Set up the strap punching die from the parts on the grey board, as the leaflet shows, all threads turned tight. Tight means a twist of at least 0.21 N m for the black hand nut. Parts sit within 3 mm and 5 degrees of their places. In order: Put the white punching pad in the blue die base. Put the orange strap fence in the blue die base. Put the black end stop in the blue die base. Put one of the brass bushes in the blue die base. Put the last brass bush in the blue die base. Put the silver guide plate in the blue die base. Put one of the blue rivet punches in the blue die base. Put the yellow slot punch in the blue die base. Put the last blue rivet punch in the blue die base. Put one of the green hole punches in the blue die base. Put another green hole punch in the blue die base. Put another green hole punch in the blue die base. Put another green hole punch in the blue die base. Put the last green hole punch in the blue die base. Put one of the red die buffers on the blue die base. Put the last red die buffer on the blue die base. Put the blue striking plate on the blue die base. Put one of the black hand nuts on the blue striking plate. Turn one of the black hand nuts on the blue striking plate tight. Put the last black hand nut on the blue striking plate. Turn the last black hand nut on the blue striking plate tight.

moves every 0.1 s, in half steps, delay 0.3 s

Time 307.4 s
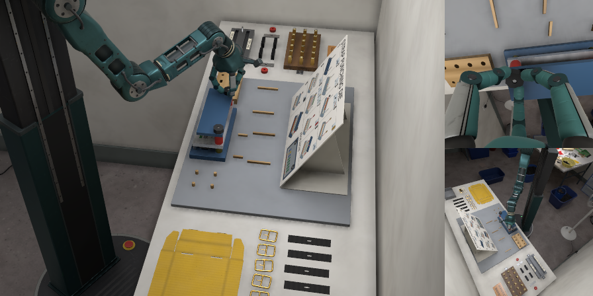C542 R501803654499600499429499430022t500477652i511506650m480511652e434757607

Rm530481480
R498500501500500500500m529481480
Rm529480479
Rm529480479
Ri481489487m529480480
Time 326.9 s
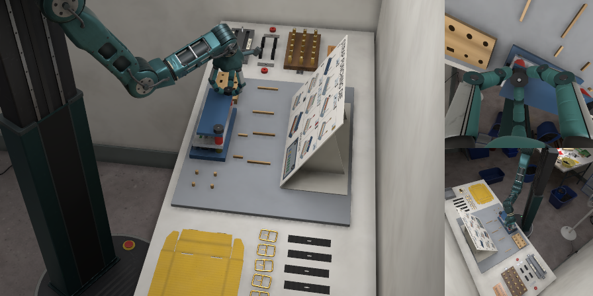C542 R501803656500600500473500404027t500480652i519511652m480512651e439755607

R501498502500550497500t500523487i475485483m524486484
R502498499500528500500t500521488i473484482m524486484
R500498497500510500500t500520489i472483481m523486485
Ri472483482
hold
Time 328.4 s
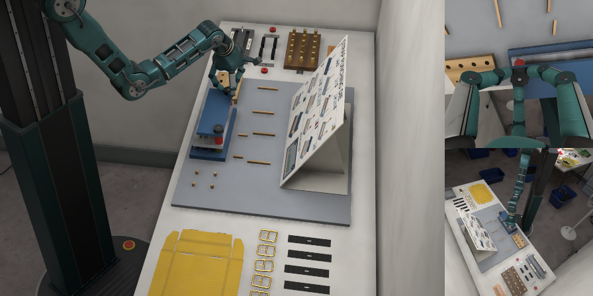C542 R501802656501600500428501430029t500478651i521512652m480512651e434757607

R502498499502428499500t500497501i498499501m496502502
R499500498501460502500i497498501
R498500497
R499498498500498500500t500498501i495497500
R499498498500506500500t500499500i498499499m501500500
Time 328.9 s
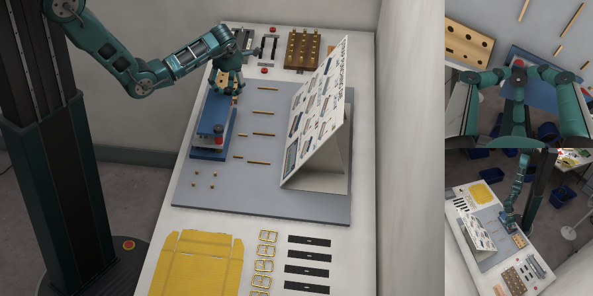C542 R501803656501600500480500402031t500477651i520512652m478513651e439755607

R500500500500528500500t500507497i489494494m510494496
R498500501500548500500t500513495i483490490m516491493
R496500501500554500500t500517493i478487486m521488489
R497498502500556500500t500518492i476486485m520488489
R500498503500556500500t500521490i475485483m521488487
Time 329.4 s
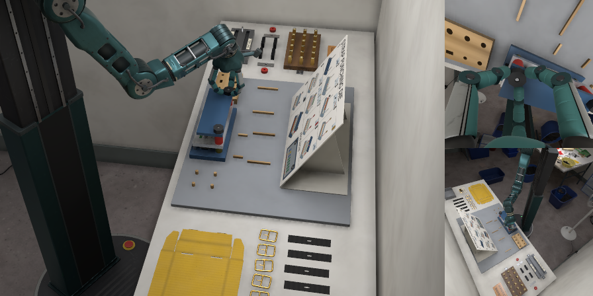C542 R501803655500600500468500405027t500477651i516509652m480511651e439755607

R501498502502550499500t500523488i473484481m522487486
R501498502500530497500
Ri472483480
R500500500t500521489i472483480
hold
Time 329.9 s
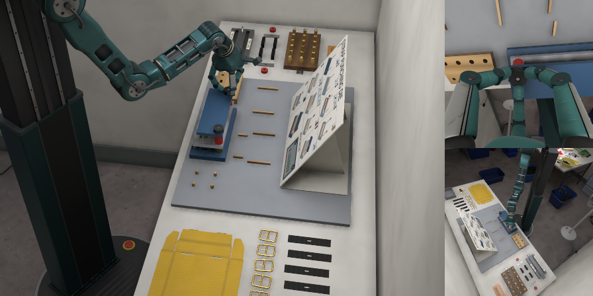C542 R500803655500600500429500429024t500478651i516509652m482510650e434758607

hold
Rt500514494i482489489m517490491
Rt500503499i495497498m504497499
Rt500499500i501500500m499500500
R498500501t500499500i501501500
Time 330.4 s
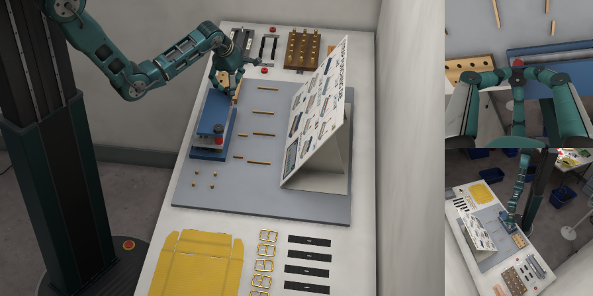C542 R501803655501600500428500431024t500478651i515509651m481511650e434758607

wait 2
R499500498498488501500t500500499
R499500498498450501500
R499500498501416502500
R500500500501404502500
R503500500500402500500i498499499
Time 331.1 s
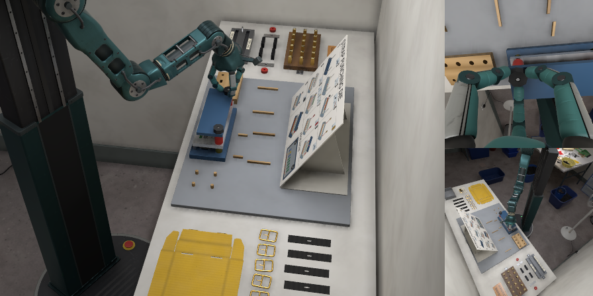C542 R500803655500600499434500425029t500476651i518510652m479512651e434758607

R501500502500400500500t500502500m501499500
R498500501500400500500
R500498500500400500500
R500498500501400502500t500502499i497498498
R500498500501400502500
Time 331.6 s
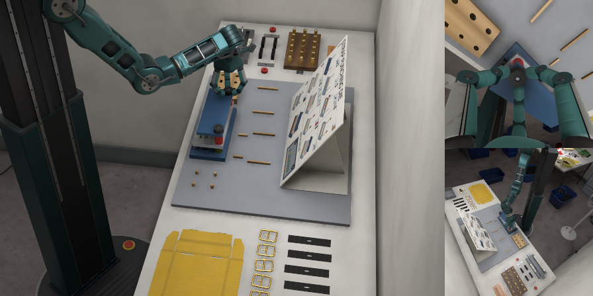C542 R500803655500600499519499402029t500475651i518510652m480511650e444753608

R498500501500414500500t500498501i499500500m500500502
R498498504498450501500t500497501i501500500
R495498504i501501501m501499502
R497500502t500501500i498499499m501499499
R498500501500508500500t500511496i486492493m514492493
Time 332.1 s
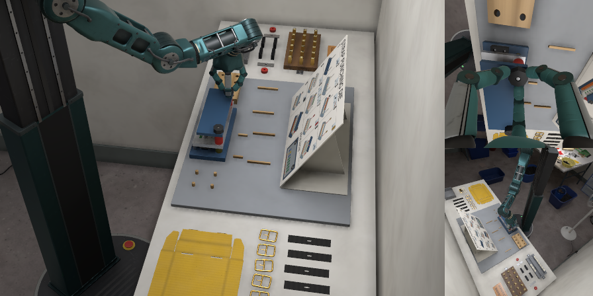C542 R501803656500600500587500451030t500475651i519511652m480511652e457741615

R500500500500528500500t500520492i475485485m524486485
R498500501501546502500t500522489i470483480m529483480
R498498501500554500500t500518491m528484481
R500498500502556499500
R500498500502558499500m526485483
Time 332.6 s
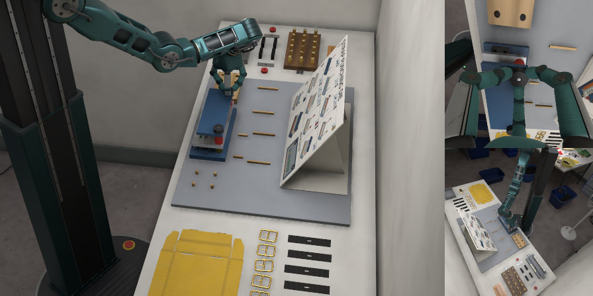C542 R500803656499600499581500441025t500480650i517510651m481511651e457740615

R499498498500558500500m527484482
R496498498498556501500
R493500498498558501500i474486482
R493500500500558500500
R495500504502558499500
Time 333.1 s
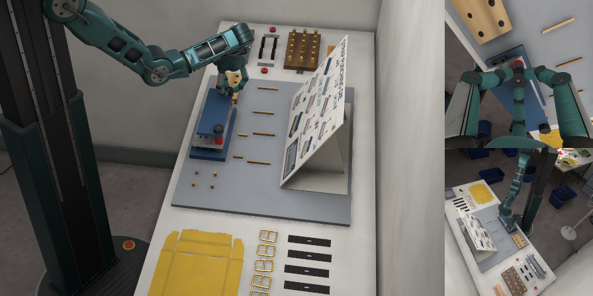C542 R501803656500600500542500409024t500481650i516509651m480511652e450748610

R496500505500558500500i475486483m525486484
R500500503499558498500t500520490i472484481
R501500502499558498500
R497500500500558500500
R494502499500558500500t500516491m528484482
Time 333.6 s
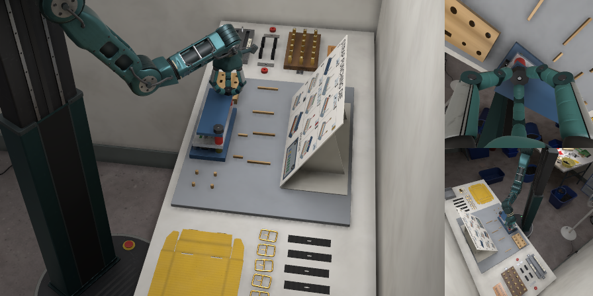C542 R500802656499600500491500400024t500480650i519511652m483510651e442753608

R493502500500558500500
R496500505500558500500
R500502507500550500500i475486483m524486484
R504502505500530500500t500522489
Rt500519490i471483481m522487485
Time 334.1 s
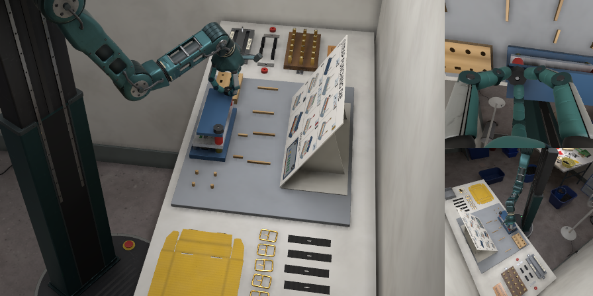C542 R500802655499600500443500418024t500477651i516509651m484509651e436757607

hold
hold
Rt500512494i480488489m515491491
Rt500503499i495497498m504498498
R502502499500494500500t500499500i501500500m499500500
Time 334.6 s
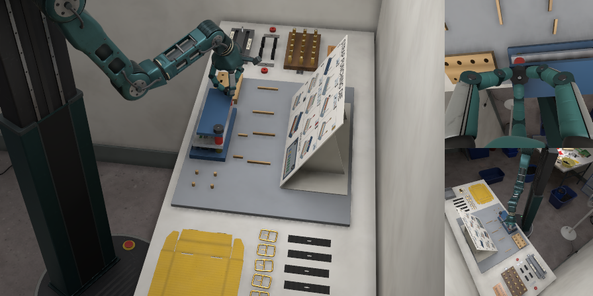C542 R500802656499600500430500429024t500480650i519511652m484509650e434757607

R502502499500464500500t500499500
R500502497500434500500
R502502499500422500500
R503500500500430500500t500501500i494496497m504497498
R503502500500458500500t500510496i482490491m516491492
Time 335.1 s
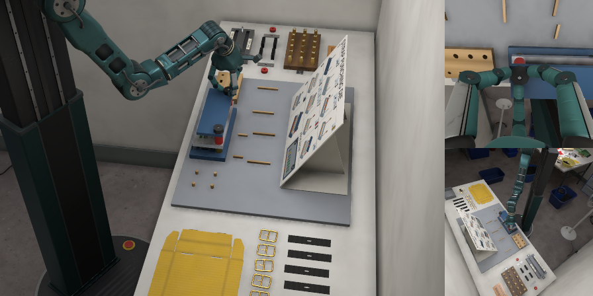C542 R500802656500600500445499417028t500478650i521512652m482510651e435757607

R503502498t500519491i473484483m526485484
Rt500520490i473484483m527484482
R502500499500508500500i474485484
R502500499500528500500m527484482
R500500500500546500500t500518491
